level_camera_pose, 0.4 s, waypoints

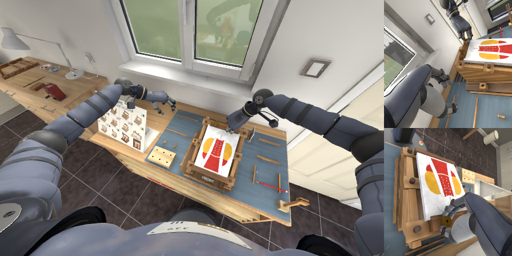R 225 535 415, 16 91 39, -85 33 -41, 19, tips 15 29 124, 24 63 125, 7 65 125, -10 43 56, -22 41 51. L -129 472 480, 26 96 7, -94 26 -22, 40, tips 15 -19 125, 24 -74 126, 6 -75 125, -10 -40 66, -21 -39 59. Base. Head 6 52. Camera 1559, 0 79 61, 100 0 0
R556634354516591539415533459019t500500500i500500500m500500500r500500500l500500500 L468618370526596507406526478040t500500500i500500500m500500500r500500500l500500500 B500500500 E500500

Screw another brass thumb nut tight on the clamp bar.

R556634354516591539405504530004t502517495i498493498m499490497 Lt501500500r500500499l500500499
